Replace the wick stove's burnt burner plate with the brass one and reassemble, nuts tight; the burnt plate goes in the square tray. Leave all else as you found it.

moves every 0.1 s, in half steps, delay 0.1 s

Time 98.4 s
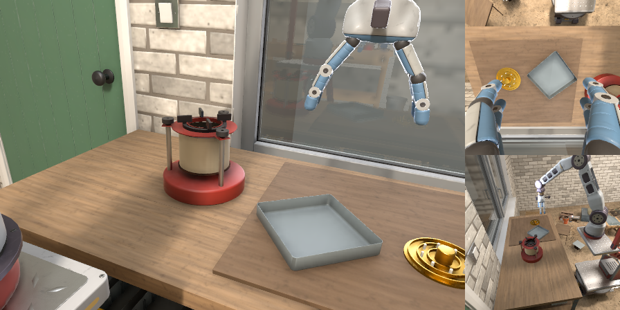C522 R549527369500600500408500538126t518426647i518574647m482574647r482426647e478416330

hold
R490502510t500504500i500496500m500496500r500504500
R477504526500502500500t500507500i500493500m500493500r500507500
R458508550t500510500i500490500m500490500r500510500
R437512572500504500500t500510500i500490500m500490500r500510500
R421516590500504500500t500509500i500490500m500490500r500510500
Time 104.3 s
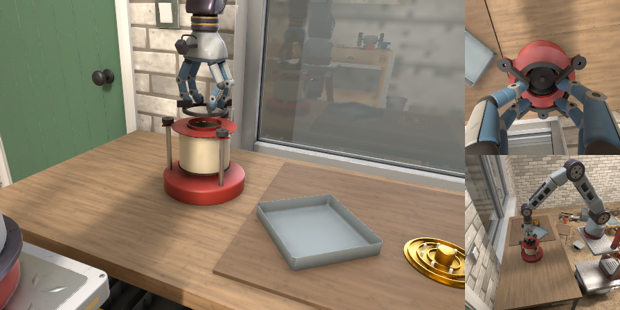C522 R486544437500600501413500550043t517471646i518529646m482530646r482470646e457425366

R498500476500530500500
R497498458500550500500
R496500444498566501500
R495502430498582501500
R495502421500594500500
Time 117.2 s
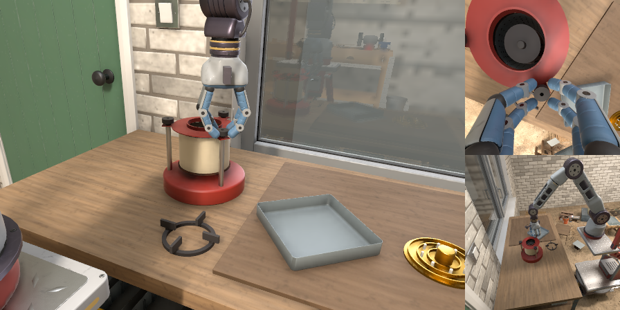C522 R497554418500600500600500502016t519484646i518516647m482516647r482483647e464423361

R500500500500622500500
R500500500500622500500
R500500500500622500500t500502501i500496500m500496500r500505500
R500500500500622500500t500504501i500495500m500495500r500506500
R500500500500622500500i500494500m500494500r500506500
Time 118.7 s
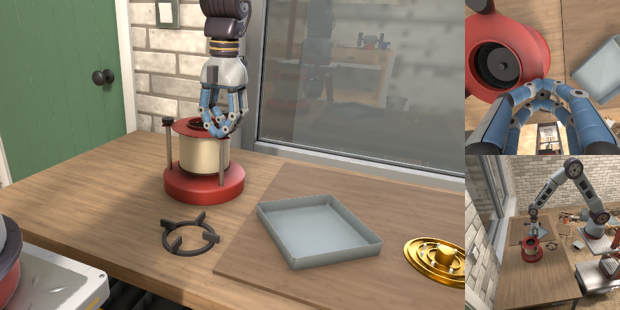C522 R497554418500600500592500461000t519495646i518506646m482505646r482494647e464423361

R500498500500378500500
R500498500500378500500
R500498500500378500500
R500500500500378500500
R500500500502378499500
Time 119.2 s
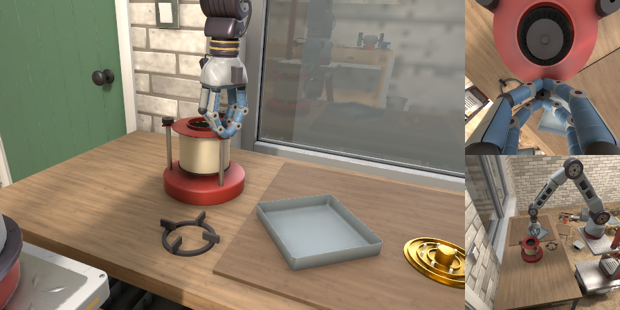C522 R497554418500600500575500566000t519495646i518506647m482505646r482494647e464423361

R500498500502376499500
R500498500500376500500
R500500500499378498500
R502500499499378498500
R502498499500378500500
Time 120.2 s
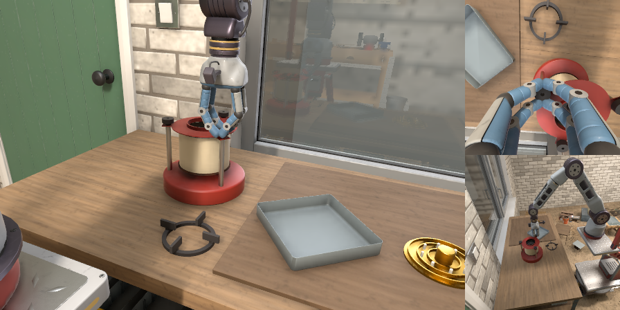C522 R497554418500600500402500517000t519495646i518506647m482505646r482494647e464423361

R500500500500378500500t499506497i500488494m500489495r500513494
R500498500500378500500t499499499i500497497m500498498r500504497
R502498499502404499500t500492500i500506499m500507500r500494499
R502500499502452499500t500490501i500509501m500511501r500491500
R500500500500486500500t500490501i500510501m500511501r500491500
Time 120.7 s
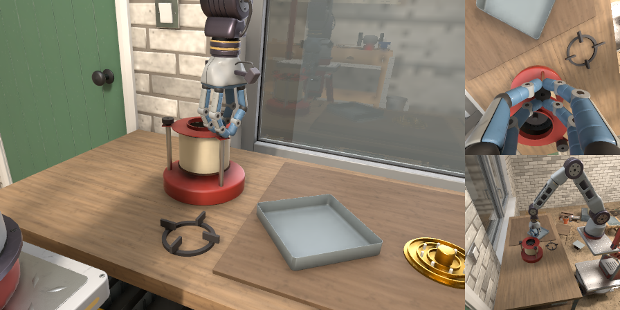C522 R497554418500600501431500428002t519491646i518509646m482507645r482491646e464423361

R500500500t500495501m500510501r500493501
Ri500503500m500504500r500497500
R500500500500528500500m500501500
R500500500500576500500i500499500m500499500
R500500500500610500500m500498500
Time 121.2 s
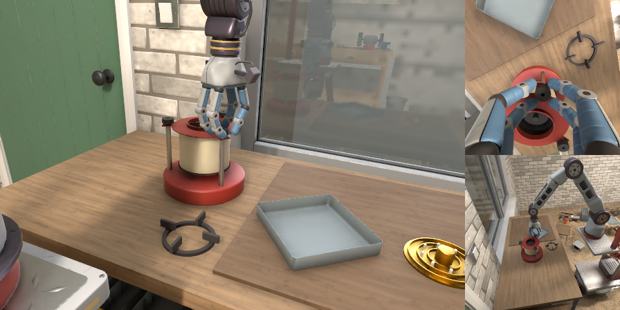C522 R497554418500600500422500437017t519483647i518517647m482518647r482484647e464423361

R500500500500620500500
R500500500500622500500m500499500
R500500500500622500500
R500500500501622502500
R500500500501622502500
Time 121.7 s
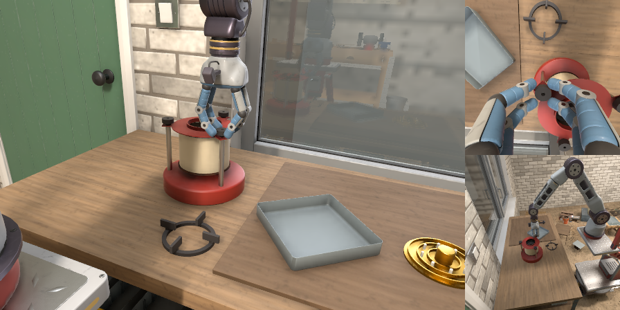C522 R497554418501600500409500541016t519483647i518516647m482516647r482484646e464423361

R500500500498622501500
R500500500498622501500
R500500500500622500500
R500500500500624500500
R500500500501624502500
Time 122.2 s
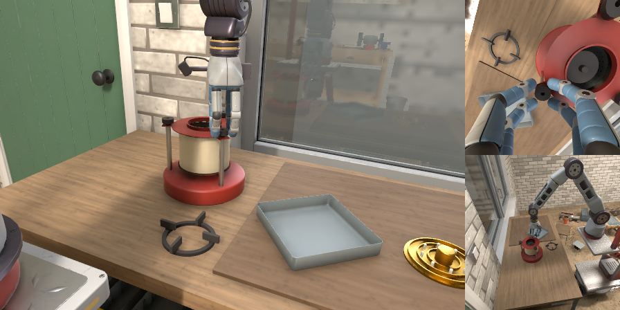C522 R497554418500600500497500600016t519483647i518516647m482516647r482484646e464423361

R500500500501622502500
R500500500500622500500
R500500500500622500500
R500500500500622500500
R500500500500622500500
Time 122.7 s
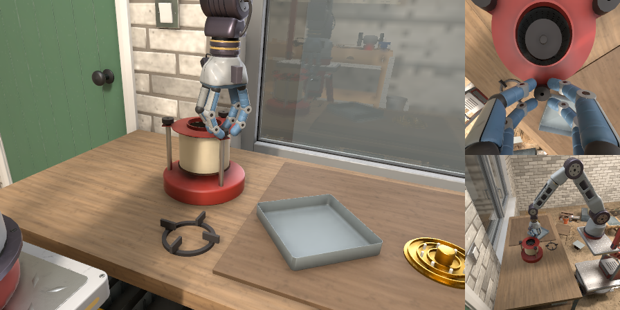C522 R497554418500600500589500545016t519483647i518516647m482516647r482484646e464423361

R500500500500622500500
R500500500500622500500
R500500500500622500500
R500500500500622500500
R500500500500622500500t500504500i500496500m500497500r500503500
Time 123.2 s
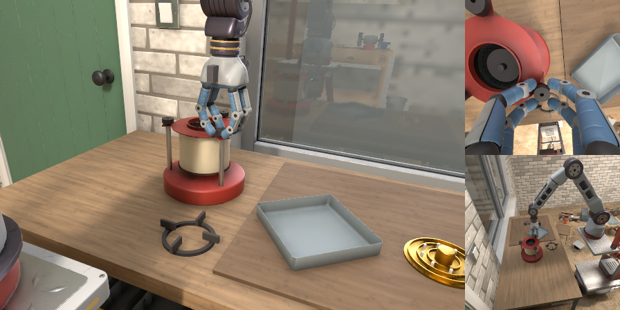C522 R497554418500600500580500440016t519483647i518516647m482516647r482484646e464423361

R500500500500622500500t500506500i500495500m500495500r500505500
R500500500500622500500t500506500i500495500
R500500500500622500500t500506500i500494500m500495500r500505500
R500500500500570500500t500506500i500494500m500495500r500505500
R500500500500474500500t500506500i500494500m500499500r500505500
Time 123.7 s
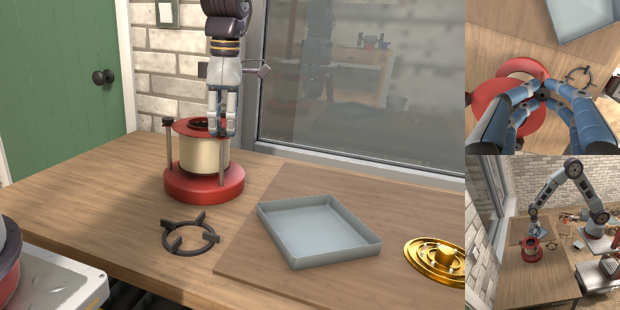C522 R497554418500600500484500401003t519491647i518510647m482511647r482489647e464423361

R500500500500404500500i500495500m500501500r500505500
R500500500500380500500t500502499i500498499m500499499
R500500500500378500500t500505497i500493496m500493497r500506497
R500500500500378500500t500508496i500488494m500488496r500510495
R500500500500378500500t500510495i500485493m500486494r500513493
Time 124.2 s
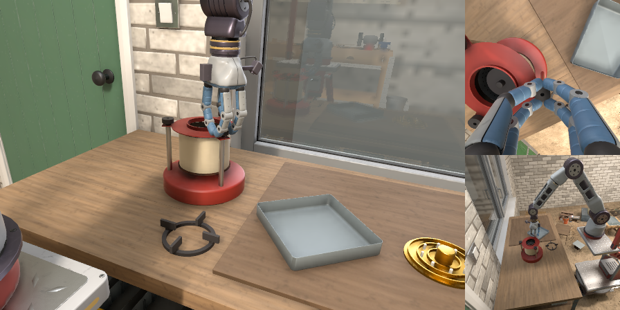C522 R497554418500600500566500425000t519495647i518507647m482508646r482492647e464423361

R500498500502376499500
R500498500502376499500
R500498500500378500500r500512494
R500500500500378500500
R500500500500378500500
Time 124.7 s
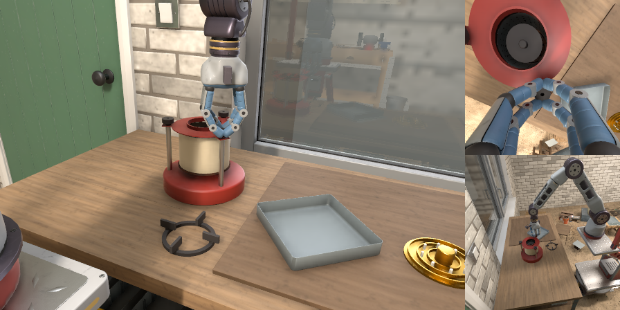C522 R497554418500600500596500527000t519495646i518507647m482505645r482493646e464423361

R500498500499378498500
R500498500499378498500
R500498500500378500500
R502500499500376500500
R500500500500376500500
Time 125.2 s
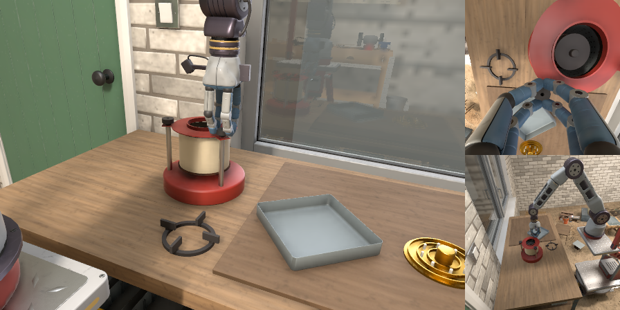C522 R497554418500600500518500598000t519496646i518507647m482505645r482493646e464423361

R500498500500378500500
R500498500499378498500
R500498500499378498500
R500500500500378500500
R502500499500378500500
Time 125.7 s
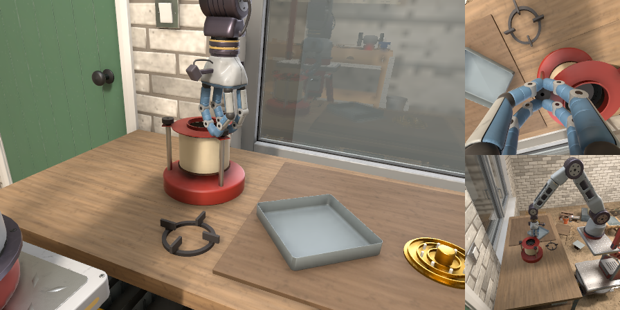C522 R497554418500600500419500559000t519496646i518507647m482505645r482493646e464423361

R502498499500376500500
R500498500500376500500
R500500500502378499500t499507496i500487494m500492496r500510495
R500500500502378499500t499500499i500496497m500499499r500502498
R502498499500430500500t499491500i500505499m500508501r500494500
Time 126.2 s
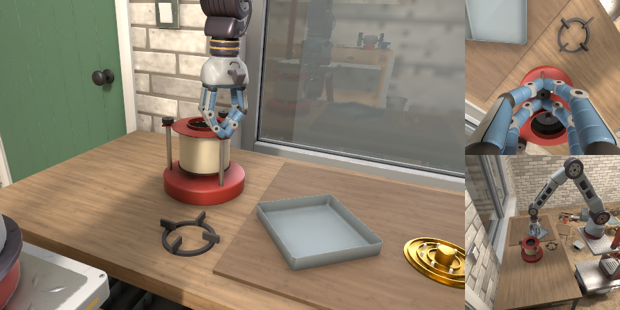C522 R497554418500600500412500453000t519495646i518507647m482505645r482493646e464423361

R503498500500526500500t500489501i500509500m500511502r500491501
R500500500500596500500t500490501i500509501m500512502r500491501
R499500498500620500500i500507501m500509502r500494501
R500500500500622500500i500503500m500503500r500498500
R500500500500622500500
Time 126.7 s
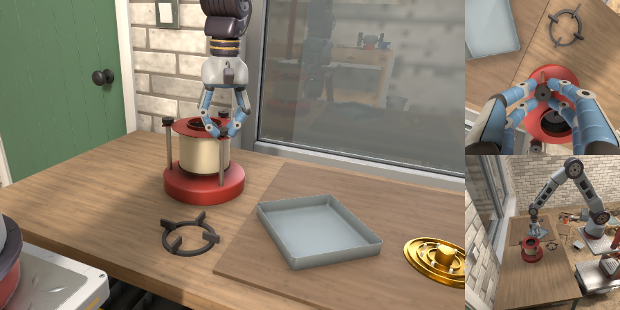C522 R497554418500600500400500498016t519484647i518516647m482517647r482484647e464423360

R500500500498622501500m500498500
R500500500500622503500m500499500
R500500500501624502500
R500500500500624500500i500499500
R500500500500622500500
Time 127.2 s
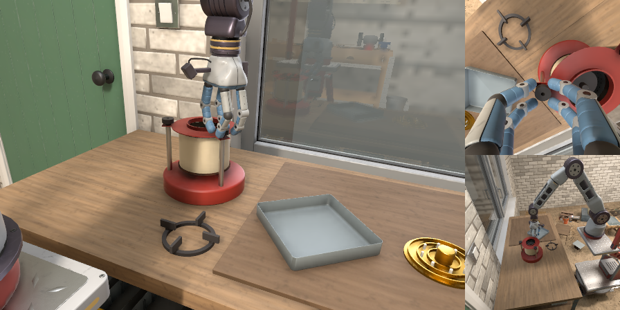C522 R497554418500600500455500589017t519483647i518517646m482516647r482484646e464423360

R500500500500622500500
R500500500500622500500
R498500501500622500500
R500500500501622502500
R500500500501622502500
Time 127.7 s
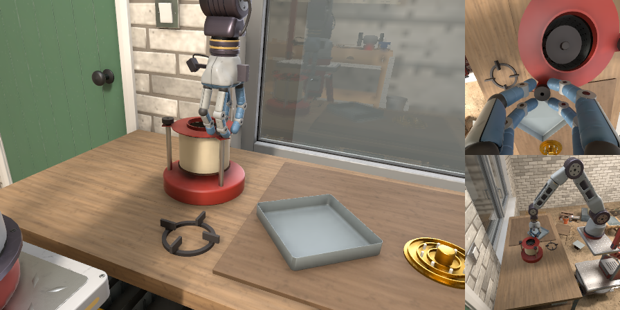C522 R497554418500600500561500580016t519483647i518516646m482516647r482484646e463423361

R500500500500622500500
R500500500500622500500
R500500500500622500500
R500500500500622500500
R500500500500622500500
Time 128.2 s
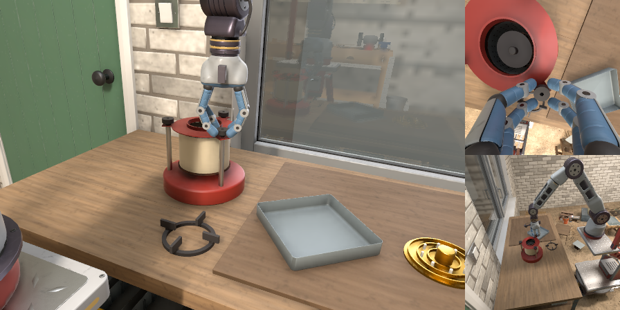C522 R497554418500600500598500480016t519483647i518516646m482516647r482484646e464423361

R500500500501622502500
R500500500501624502500t500504500i500497500m500496500r500503500
R500500500500624500500t500506500i500495500m500495500r500505500
R500500500500622500500t500506500m500495500
R500500500500622500500t500506500i500495500m500494500r500505500
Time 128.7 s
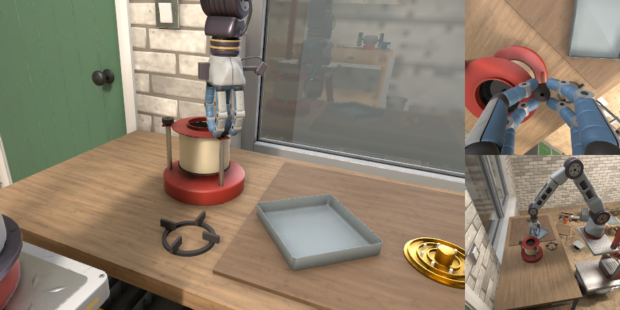C522 R497554418500600500524500403009t519488647i518513647m482513647r482487647e464423360

R500500500500596500500t500506500i500495500m500494500r500505500
R500500500500548500500t500506500i500495500m500499500r500505500
Ri500495500m500501499r500505500
Rt500503499i500497499m500495498r500503499
Rt500507496i500492496m500488496r500508496
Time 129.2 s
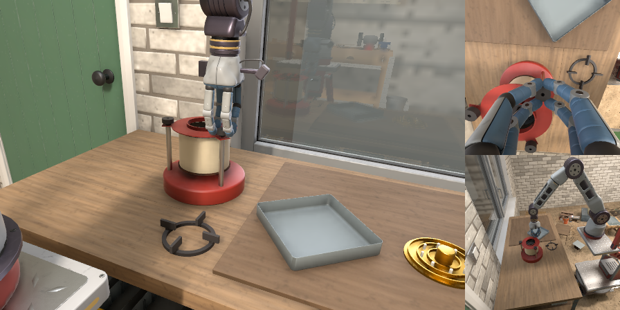C522 R497554418500600500470500405000t519494648i518508647m482510647r482492647e464423360

R500500500500472500500t500510495i500487494m500484494r500513494
R500500500500426500500t500511495i500486494m500484494r500514494
R500500500500392500500
R500500500500378500500
R501500502499376498500t499506497m500490495r500511495
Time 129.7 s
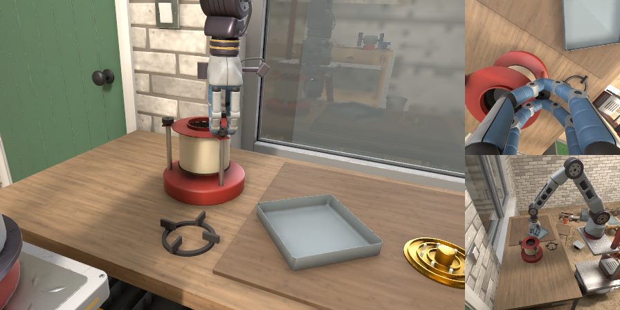C522 R497554418500600500526500404000t519499645i518505646m482502645r482495646e464423360

R501500502499378498500t499507497i500487494m500489495r500512494
R501500502500378500500
R500500500500378500500
R500500500500378500500
R500500500500378500500
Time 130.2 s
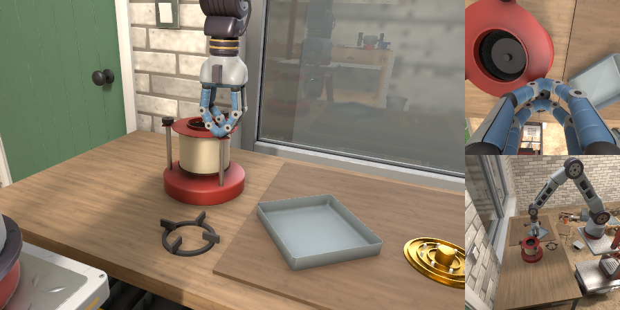C522 R497554418500600500598500482000t520499646i518506647m482502645r482495646e463423361

R501500502500376500500
R500500500500376500500
R500500500500378500500
R500500500500378500500
R500500500500378500500
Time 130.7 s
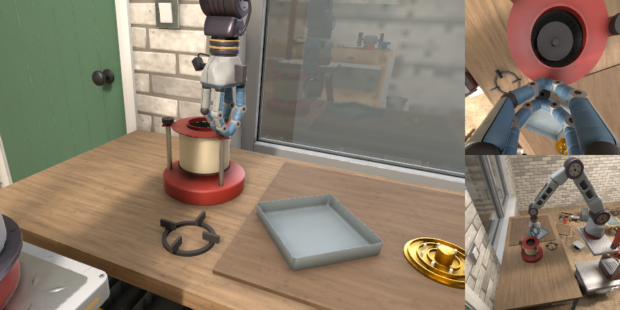C522 R497554418500600500559500581000t520500646i518506647m482501645r482494646e463423360

R500500500500378500500
R500500500499378498500
R500500500499376498500
R502500499500376500500
R502500499500378500500
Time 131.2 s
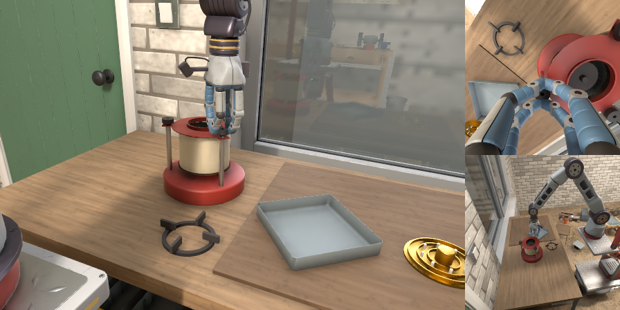C522 R497554418500600500452500588000t520500645i518506647m482501646r482494646e463423360

R500500500500378500500i500486493
R500500500499378498500i500485493m500489494r500514494
R502500499500378497500r500514494
R502500499502376499500
R500500500500376500500t499504497i500487493m500491495r500511494
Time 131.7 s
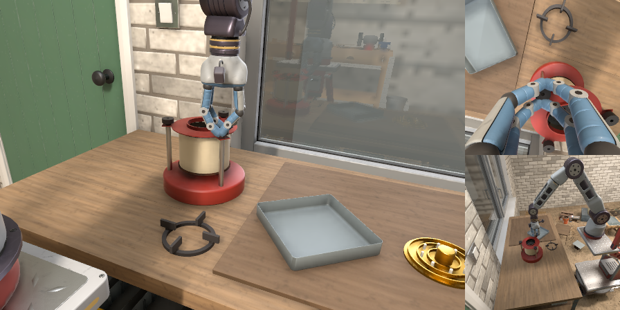C522 R497553418500600500400500495000t520500645i518507647m482502646r482495646e464423360

R500500500499378498500t499496499i500496496m500500498r500502497
R502500499500432500500t499487501i500506499m500510501r500493500
R502500499500526500500t499485502i500510501m500514502r500489501
R502498499500596500500t499485502i500511501m500515502r500488501
R500500500500620500500t499493501i500508501m500513501r500492501
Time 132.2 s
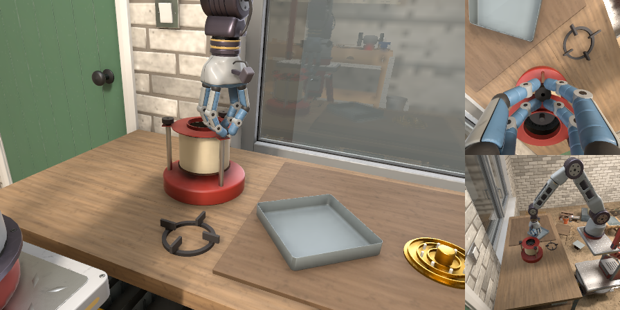C522 R497554418500600500411500454009t519487646i518512646m482511646r482488646e464423360

R500500500500624500500t500498500i500503500m500505500r500497500
R498500501500622500500t500501500m500499500
R500500500501622502500i500499500r500501500
R500500500501622502500
R500500500500622500500m500499500
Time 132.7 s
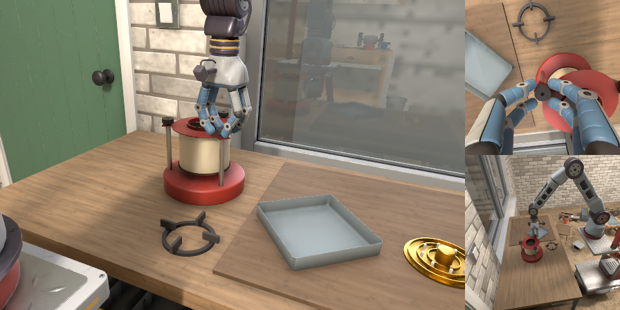C522 R497554418500600500420500560017t518484647i518517646m482517647r482483646e464423360

R500500500500622500500
R500500500500624500500
R500500500501624502500
R500500500501622502500
R500500500500622500500
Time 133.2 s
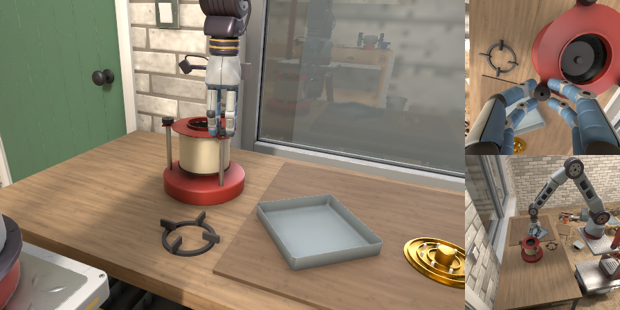C522 R497553418500600500520500598016t518484647i518516646m482516647r482484646e463423360

R500500500500622500500
R500500500501622502500
R500500500501622502500
R500500500500622500500
R500500500500622500500
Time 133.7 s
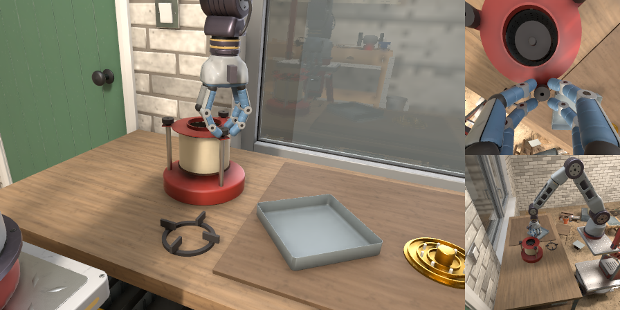C522 R497553418500600500597500524016t518484647i518516646m482516647r482484646e464423360

R500500500500622500500
R500500500501622502500
R500500500501622502500
R500500500500622500500t500504500i500497500m500496500r500503500
R500500500498622501500t500505500i500496500m500495500r500505500
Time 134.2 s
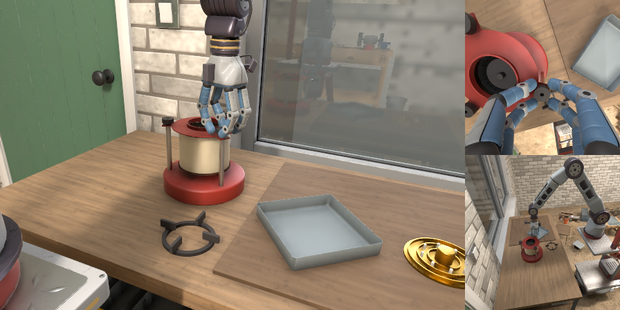C522 R497553418500600500564500423016t518484647i518516646m482516647r482484646e464423360

R500500500500622500500t500505500i500495500m500495500
R500500500500624500500t500505500i500495500m500495500r500505500
R498500501500570500500t500505500i500495500m500495500r500505500
R500500500500474500500t500505500i500495500m500499500r500505500
R500500500500404500500t500505500i500495500m500501500r500505500
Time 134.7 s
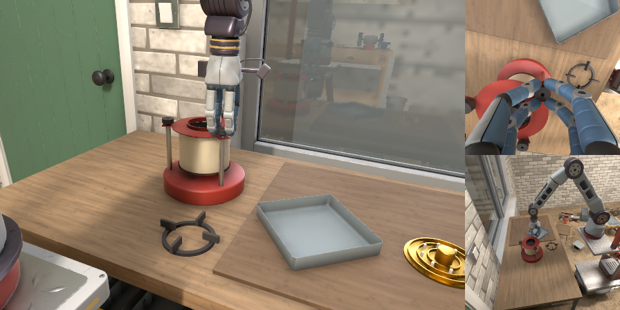C522 R497553418500600500486500401002t518492647i518510647m482510647r482491647e464423360

R500500500500380500500i500495500r500501500
R500500500500376500500t500503498i500496498m500494498r500505498
R502500499500376500500t500506496i500491495m500489495r500509495
R502500499500378500500t500509495i500487493m500485494r500514493
R500500500500378500500t500508496
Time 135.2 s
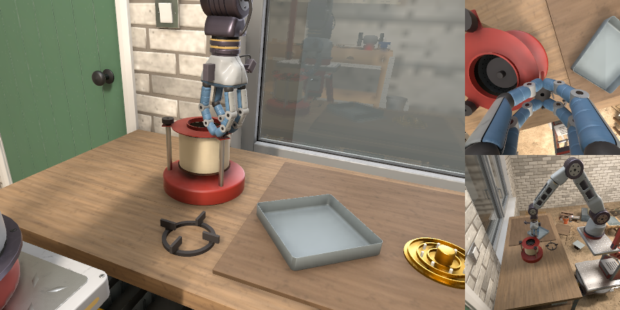C522 R497554418500600500581500442000t519495646i518507646m482506646r482493646e464423360

R500498500502378499500
R500498500502378499500
R500500500500378500500
R500500500499376498500
R500498500499376498500
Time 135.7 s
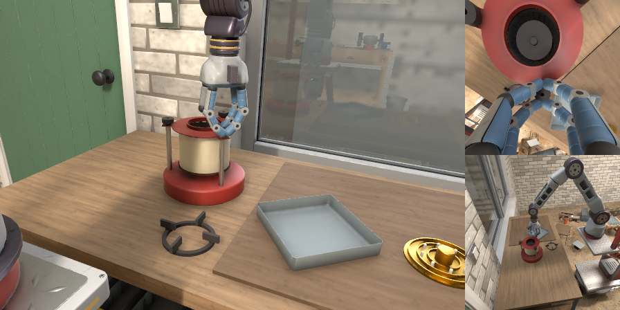C522 R497554418500600500588500547000t519495646i518507646m482505645r482493646e464423360

R500498500500378500500
R500500500500378500500
R500500500500378500500
R500500500500378500500t499508496m500489495
R502500499500378500500
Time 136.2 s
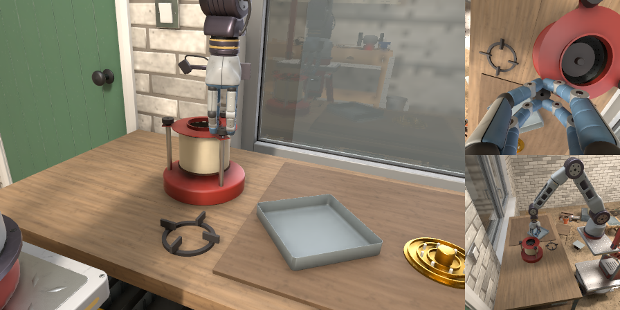C522 R497553418500600500495500600000t519495646i518507646m482505645r482493646e463423360

R500498500500378500500
R500498500499378498500
R500500500499376498500
R500500500500376500500
R500500500500378500500
